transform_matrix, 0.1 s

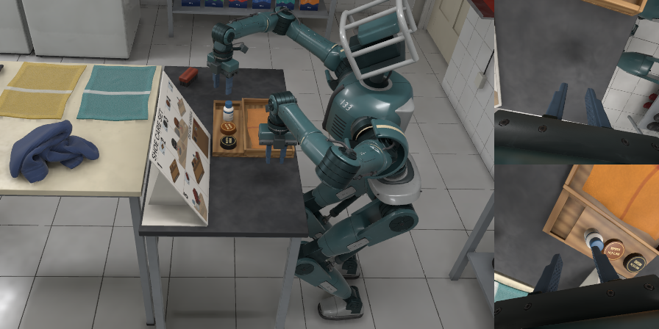R 500 -197 132, -1 1 -100, -72 69 2, 48. L 333 168 126, 0 0 -100, -100 -3 0, 30. Base. Camera 495 1332 1162, -5 -74 -67, -100 2 6
right matrix: -0.690 -0.723 -0.011 0.500 -0.723 0.690 0.010 -0.197 0.000 0.015 -1.000 0.132; gripper: 0.048
left matrix: 0.031 -1.000 0.003 0.333 -1.000 -0.031 0.000 0.168 0.000 -0.003 -1.000 0.126; gripper: 0.030
base: 0.000 0.000 0.000

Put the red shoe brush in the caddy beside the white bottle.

right matrix: -0.691 -0.723 -0.011 0.499 -0.723 0.690 0.011 -0.197 0.000 0.016 -1.000 0.132
left matrix: 0.031 -1.000 0.003 0.333 -1.000 -0.031 0.001 0.168 -0.001 -0.003 -1.000 0.126
base: 0.012 -0.017 -0.001
